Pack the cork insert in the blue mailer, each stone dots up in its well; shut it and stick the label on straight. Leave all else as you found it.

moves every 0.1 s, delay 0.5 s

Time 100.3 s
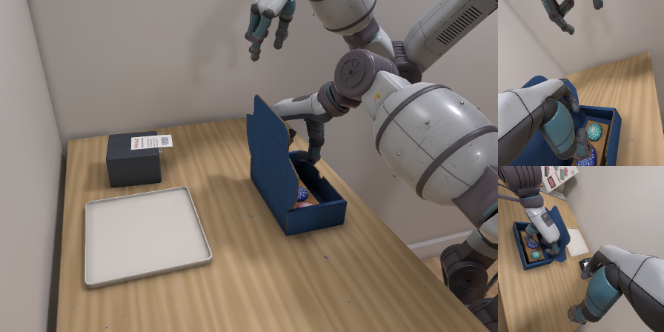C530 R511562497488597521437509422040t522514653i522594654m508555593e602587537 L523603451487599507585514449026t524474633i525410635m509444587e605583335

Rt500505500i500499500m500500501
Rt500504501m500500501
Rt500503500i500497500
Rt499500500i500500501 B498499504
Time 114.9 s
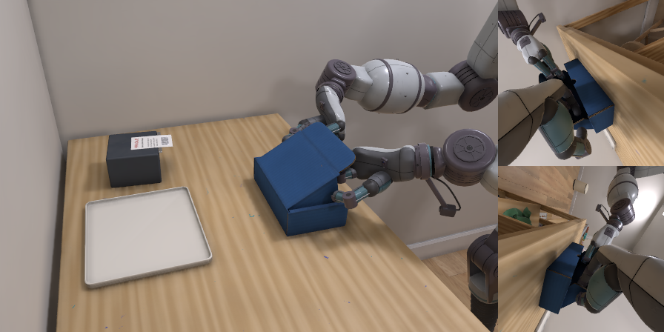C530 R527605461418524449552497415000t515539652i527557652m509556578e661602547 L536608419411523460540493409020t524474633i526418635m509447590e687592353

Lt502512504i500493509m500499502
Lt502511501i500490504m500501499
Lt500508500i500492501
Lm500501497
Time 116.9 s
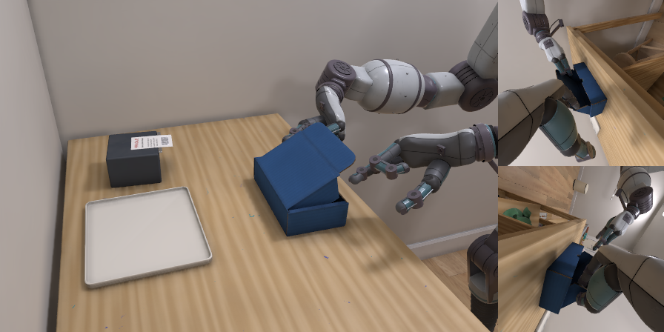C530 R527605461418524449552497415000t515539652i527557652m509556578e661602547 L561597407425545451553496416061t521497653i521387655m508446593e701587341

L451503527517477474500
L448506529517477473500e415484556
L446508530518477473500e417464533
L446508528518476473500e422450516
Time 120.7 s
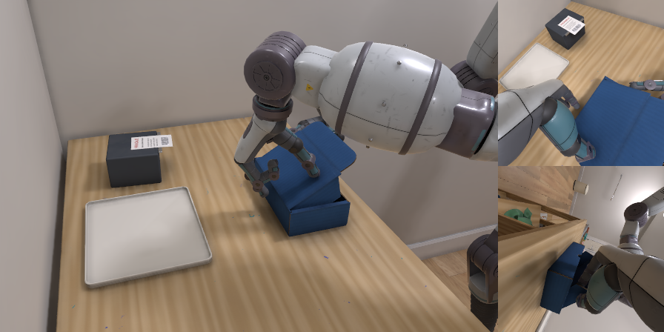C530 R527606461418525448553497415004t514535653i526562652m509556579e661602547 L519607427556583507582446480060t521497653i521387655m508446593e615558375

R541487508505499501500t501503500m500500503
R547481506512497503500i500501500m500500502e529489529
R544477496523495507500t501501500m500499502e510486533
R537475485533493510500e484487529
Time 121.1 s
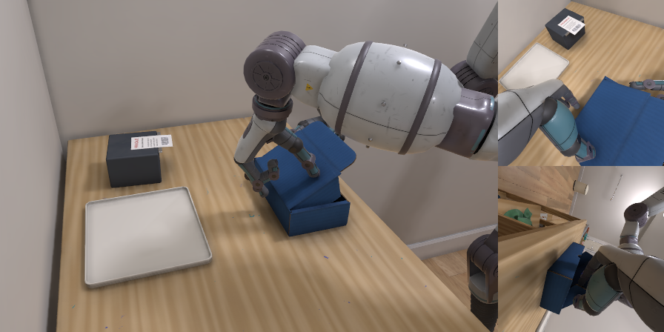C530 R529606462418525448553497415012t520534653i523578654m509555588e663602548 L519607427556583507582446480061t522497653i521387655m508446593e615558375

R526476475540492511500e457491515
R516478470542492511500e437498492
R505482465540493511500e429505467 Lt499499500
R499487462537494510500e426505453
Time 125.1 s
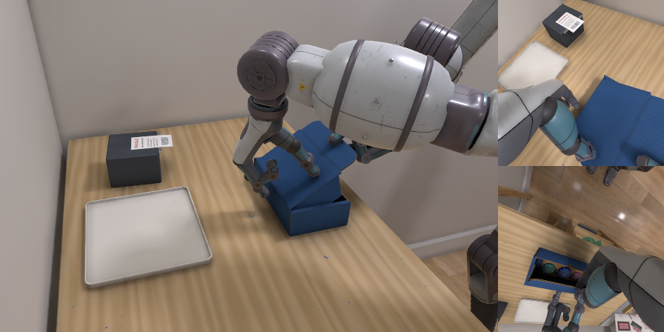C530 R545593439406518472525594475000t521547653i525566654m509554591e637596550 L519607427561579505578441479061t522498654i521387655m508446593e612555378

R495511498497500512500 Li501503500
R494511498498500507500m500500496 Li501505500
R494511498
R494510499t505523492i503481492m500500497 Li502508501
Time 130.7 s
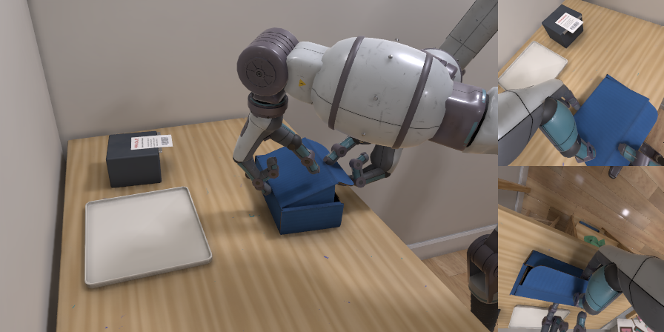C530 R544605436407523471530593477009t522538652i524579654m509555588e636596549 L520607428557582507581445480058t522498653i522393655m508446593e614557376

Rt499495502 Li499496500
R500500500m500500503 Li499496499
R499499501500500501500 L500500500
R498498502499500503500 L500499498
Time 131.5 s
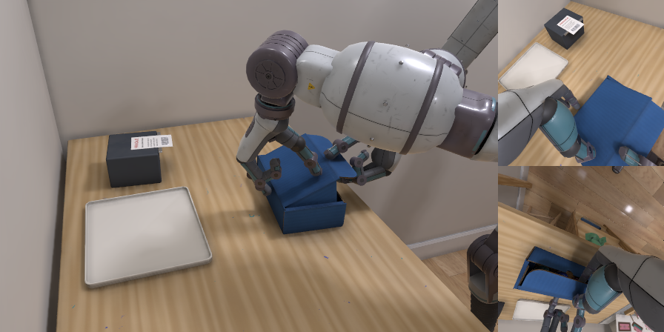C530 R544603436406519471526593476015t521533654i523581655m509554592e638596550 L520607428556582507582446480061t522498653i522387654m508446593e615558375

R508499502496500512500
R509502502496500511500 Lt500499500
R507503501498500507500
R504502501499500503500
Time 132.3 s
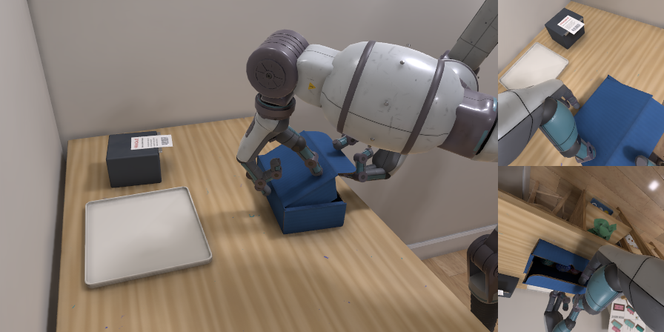C530 R547600438405490471500595468013t521534653i523581655m509554593e651597556 L520607428556582507582446480061t522498653i522387654m508446593e615558375

R501499497500505500500t500502500i500498500
R502498495500509500500t500504500i501495500 Lt499500501
R502498495500507500500t500504500
R501499498t500504500i501495500
R500500501500501500500t500504500i500495500
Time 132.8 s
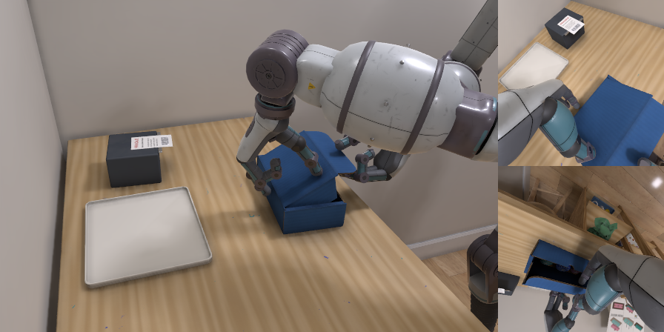C530 R548600438405490471499595467013t521534653i523581655m509554593e652597556 L520607428556582507582446480061t522498653i522387654m508446593e615558375

Rt500504500i500495500
Rt499504500i500495500 Lt500499499
R500500499500500501500t500504500i501495500
R499501499499500504500t500504500i501495500 L498500500500501497500
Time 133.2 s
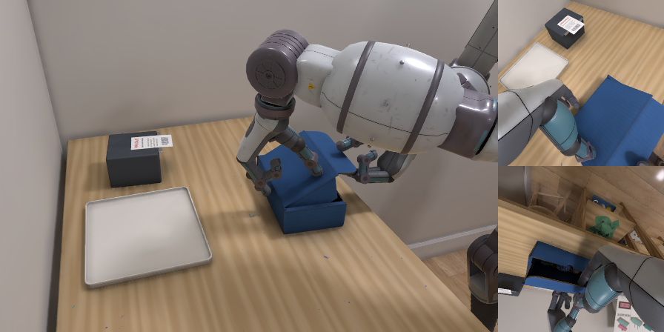C530 R548599437403490480497595468007t522538653i524576655m509554593e655601549 L520607427556582507582446480061t521498654i522387654m508446593e615558375

R497502499498500508500t500504500i501495500e513502498 L496500501499501494500t501499500
R494504500498500512500t500504500i500496500 L494499502498502493500
R491505499497500514500t500502499i500497499 L495500502497502492500
R490507498498500512500t502510496i502489495m500500497 L496499501498502493500
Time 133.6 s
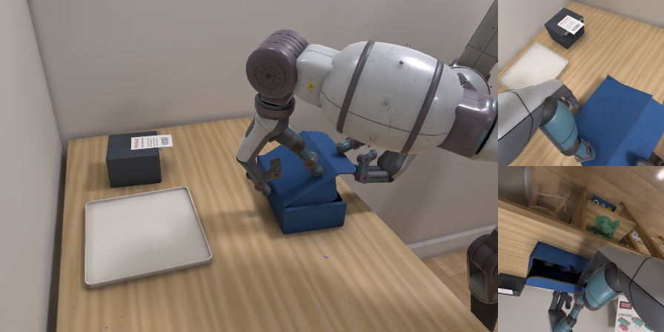C530 R548599437403489480496595468000t521543653i524571655m509554593e656601548 L520607428556582507582446480061t521498653i522387654m508446593e615558375

R490508498498500509500t503519493i504482492m500499496 L497499501498501494500
R490508498499500504500t503523492i504480491 L498500500499501497500
R490507498500499499500t503522492m500500496
R490506498501500497500m500500496 Li500502501
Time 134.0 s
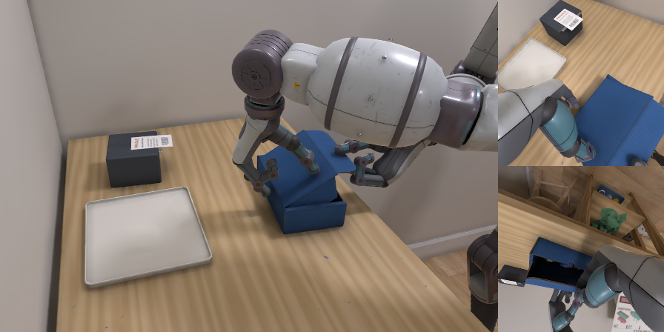C530 R546599437405474481482592465000t521545653i525566655m509554593e662602547 L519606428564576504575438479060t521497653i522387654m508446593e609552380

R489506499501500495500m500500496
R489507498501500495500m500500496 Li501505501
R489506499502500495500m500500496 Li502507501
R492506499502500496500 Li502509502
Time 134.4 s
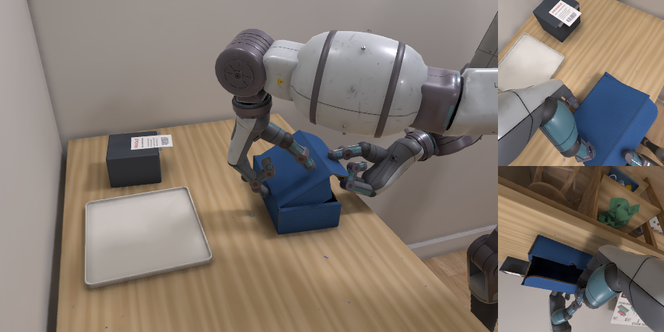C530 R542602436408467481475590463000t520547652i525564654m509554588e663603545 L518606428568573502572434479061t521497653i521384654m508446593e606549384

R493503499m500500497 Li503511502
Li503513503
R494502499500500498500t506521492m500501498 Li504514502
Li504515503
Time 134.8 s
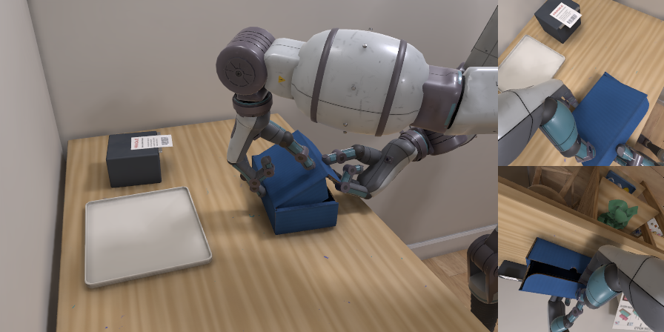C530 R540604435406472481480591464000t519547652i525564654m509554583e659602545 L518605428567574502573434480063t522497653i519380653m508446593e606549384

Rt505521492m500502499 Li504517502
R496501500 Li504517502
R501497501501500499500 Li504518502
R507492502500500500500 Li504519502
R512490503500500499500
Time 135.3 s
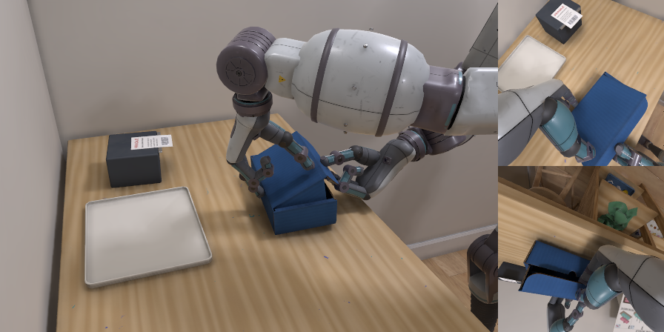C530 R539604435406472481480591464000t519546652i525564654m509554580e658602545 L517605428567574502573435480063t522497653i520381653m508446593e606549383

R514490503501500497500 Li502515501
R514491503501500496500 L501498501
R512493503501500496500 L499498500i501505500
R507495501t504518495i503484493m500500499 L499497500i500499500
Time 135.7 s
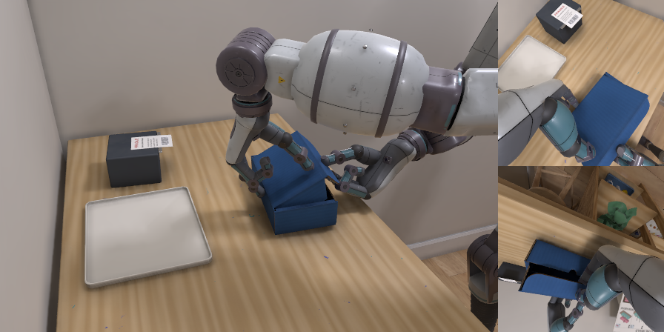C530 R540603435406472481480591465000t519547652i525563654m509556579e659602546 L517606428567574503573435480061t522497653i522385654m508446593e606549383

Rt503511497i502490496 L500495500i498490500
Rt502508498i501493497 L501496500i497488499
R500501500 L502498500i498490499
R496503500499500503500
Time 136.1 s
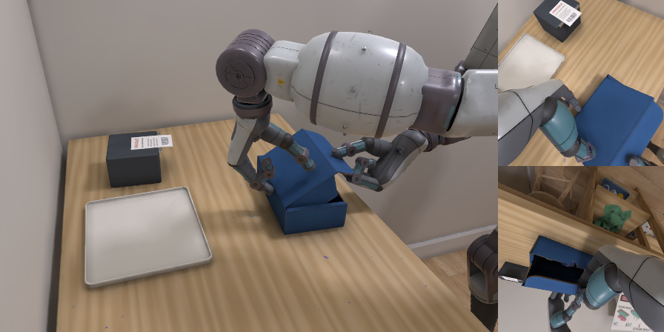C530 R546599437405476481484592465000t520547652i525563654m509556579e660601548 L518606428568573502572434479054t522497653i524400656m508446593e606549384

R491505499499500507500
R489507498499500507500t502510497i501492497 Lt500501500
R488507497499500506500t503513496i502490496e505503492
R487506497t502511497i501491497e500503493
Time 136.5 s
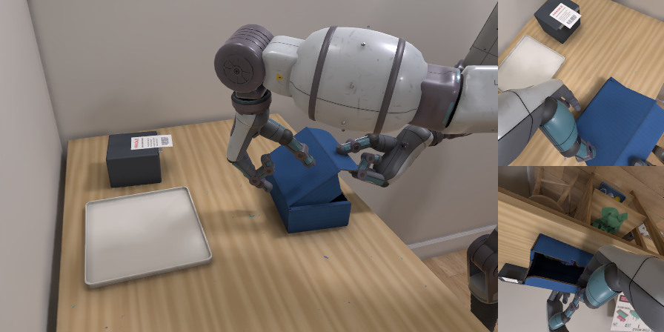C530 R547598437405477481485593465000t520546653i526564654m509556578e660601548 L518604428568573502572433479058t522497653i522390655m508446593e606548383

R487505498t503512496i501490496e494501495
R488505499500500498500t503515495i501488495e488500498
R489505498501500496500t504518494i503486494e486499499
R489506498501500494500t505520493i503484493e484498500 Li501506501
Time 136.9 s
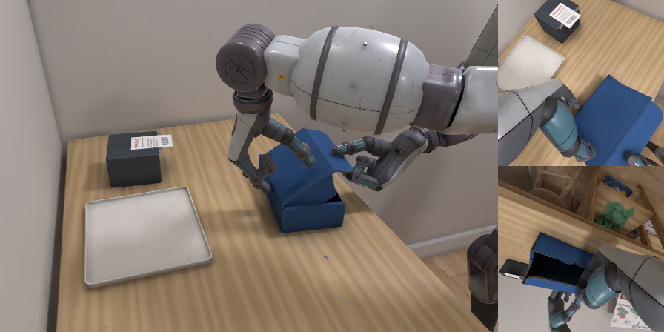C530 R544600436407469481477591464000t520546653i526564654m509556578e662602546 L518604428568573502572433479060t522497653i522387655m508446593e606549383

R489503498501500495500t505522492i503482492e484498500 Li501507501
R491503499501500496500e488498500 Li502509502
Re492499500 Li502511502
R494503500t506523492i496485493 Li503512502
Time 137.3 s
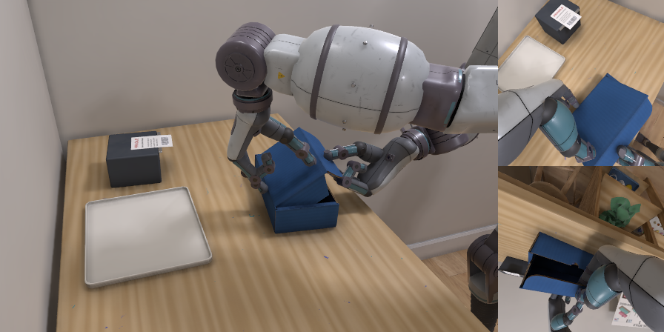C530 R540601435407468481477590463000t519546652i525563653m509556578e659603544 L518603428568574502572434479063t522498653i521382654m508446593e606549383

Li503513502
Li503514502
L503503500i503515502
R496503501 Li503516502
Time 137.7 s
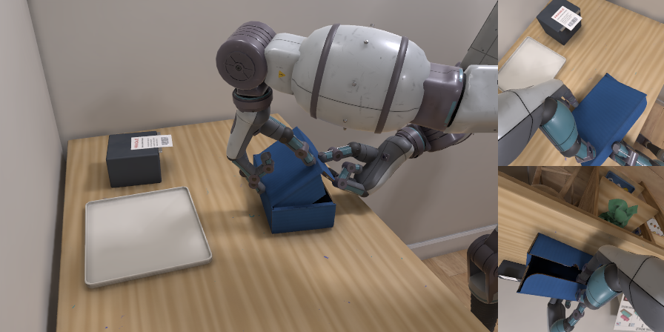C530 R538602435406473481481591464000t519545653i534560653m509556578e656602544 L517603428567574502573435480064t522498653i520381653m508446593e606548383

R503501502501500499500 Li503517502
R511498504 Li503518502
R515495505501500497500 Li503517502
R516492504502500494500 L503500500500500499500i502514501
R513490503503501491500 L503500500501499503500
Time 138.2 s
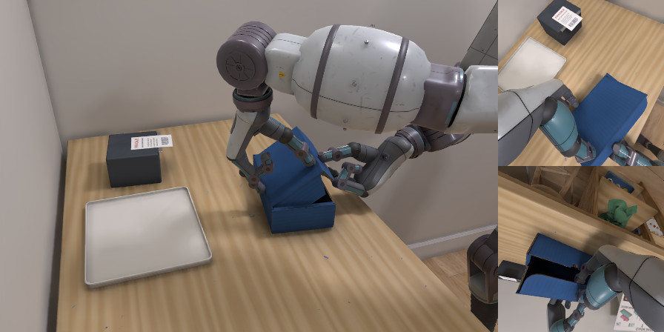C530 R538602434406473481481591464000t519544653i535560653m509556578e656602545 L517603428567574503573435480064t522498653i521382654m508446593e606549383

R510492502503501489500t504521493 L505503500502497507500i501503500
R507495501503500490500e492500498 L505504499503496509500i499492500
R504497500502500492500e493500497 L504503498503497508500i498488499
Li498489499
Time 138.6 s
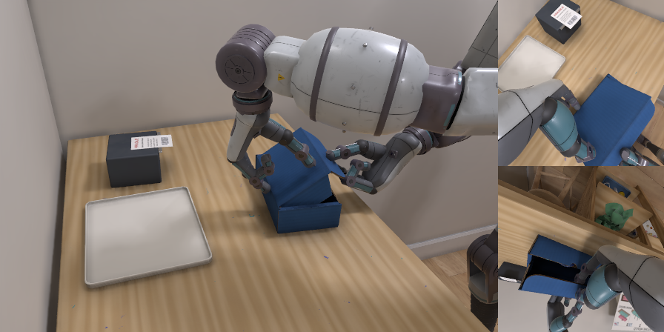C530 R544600436405476480484592465000t520546652i535560653m509556578e658601548 L518604428568574503573434480057t522498653i523396656m508446593e606549383

L501500501
hold
hold
L500501499500500500500
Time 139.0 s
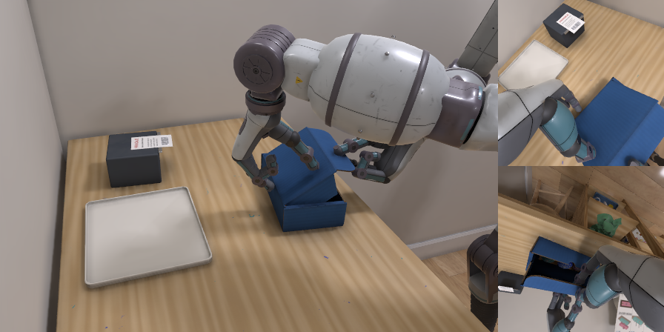C530 R547599437403490480497595468000t520547653i535560653m509556578e655601548 L519605428559581508580444481058t522498653i523393656m508446593e613556376

hold
Rt502511497i495489495
Rt499500500i500499500
Rt500499500i500501500
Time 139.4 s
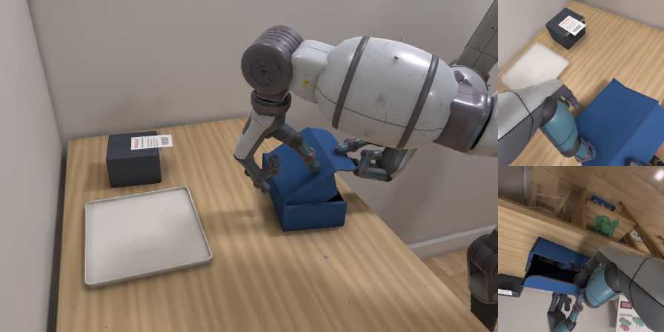C530 R547598437402491480498595467000t519547653i535560653m509556578e654601547 L519605428558581508581444481061t522497653i522387655m508446593e614557376

Ri501501500
Rt501500500i501501500
Ri501502500m500500501
Rt502496500i496511501m500499506
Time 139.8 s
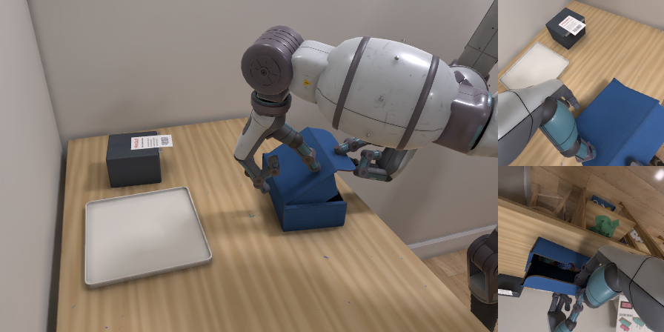C530 R547598437402491480498595468000t519545653i534560653m509556578e654601547 L519605428558581508581444481061t522498653i522387655m508446593e614557376

Rt503495499i493512501m500499507
Ri492510501m500500507
Rt501498500i493505501m500500508
R502500500500500499500t500501501m500500507
R507501501501500498500i497501500m500499506
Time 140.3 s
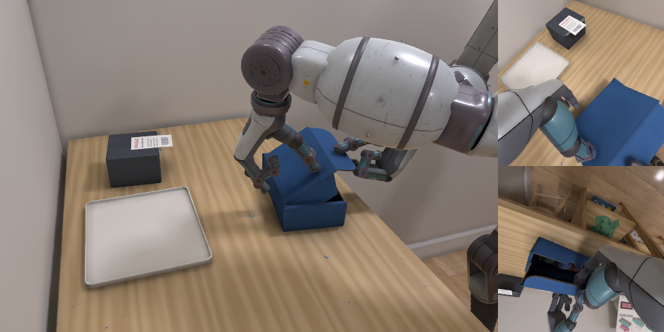C530 R547598437402491480498595468000t519543653i536562654m509556579e654601547 L519605428558581508581444481061t522498653i522387655m508446593e614557376

R511501502t500502500
R513502503
R511501503t500502499
R506501501
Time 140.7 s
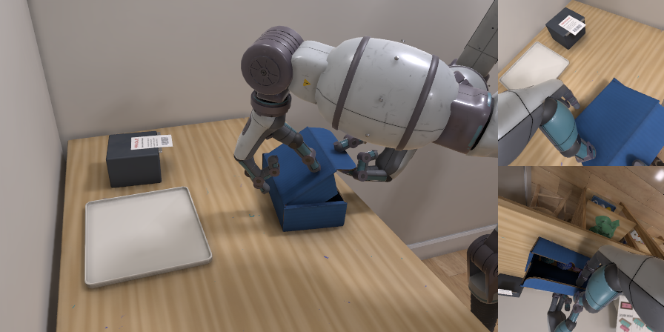C530 R547599437402491480498595468005t522539653i526574655m509555589e654601547 L519605428558581508581444481061t522498653i522387655m508446593e614557376

Ri499500500
hold
hold
R500499500t500499500i500497500
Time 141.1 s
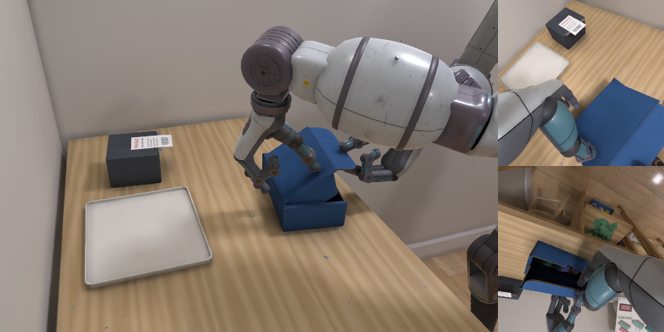C530 R551599438402493480499595469004t521540653i524575655m509554593e657601549 L519605428558581508581444481061t522498653i522387655m508446593e614557376

R500498500i501495500
R500498500
Ri501495500
Ri500495500
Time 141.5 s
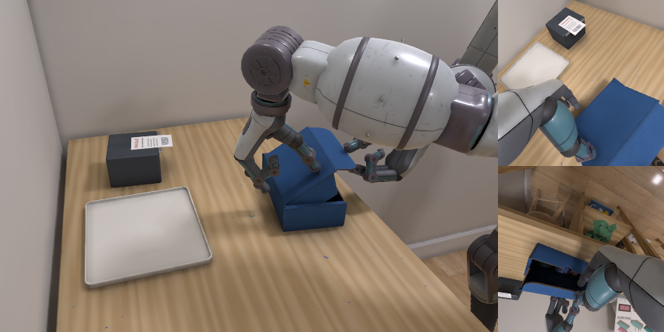C530 R552599438402493480499595469003t521541653i524575655m509554593e657601549 L519605428558581508581444481061t522498653i522387655m508446593e614557376

Ri500495500
Rt500503500i500497499
Rt501511497i502491496m500500497
R498500498t500502500i500499500m499500500 L499500501499501498500
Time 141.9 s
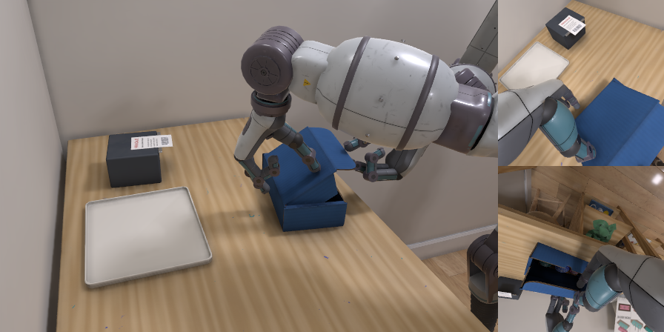C530 R552599438402493480499595469001t521540653i525570655m509554593e657601549 L519605428558581508581444481061t522498653i522387655m508446593e614557376

R495500497t500500501m500500501 L498499501498502495500
R492501497t500502500i500499500m500500501 L496498501498503493500
R490503498t501506499i501495498m500500498 L495498500498503493500
R491506498500500498500m500500496 L497499500498502494500
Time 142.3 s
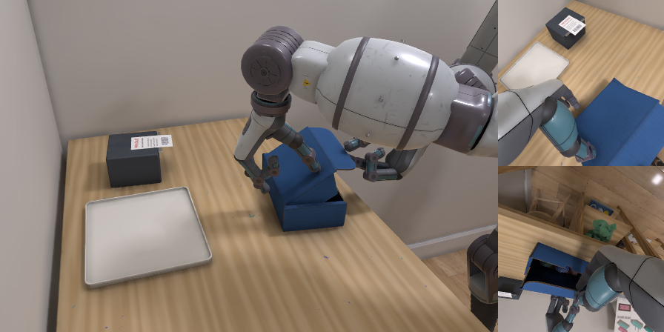C530 R552598438402493480499595469000t522543653i525563654m509554592e657601549 L519605428558581508581444481061t522498653i522387655m508446593e614557376

R491507498501500496500 L498498501499502495500
R492507499501500494500m500500497 L500499500
R492508499501500493500m500500498 Li500502500
R491508499502500493500
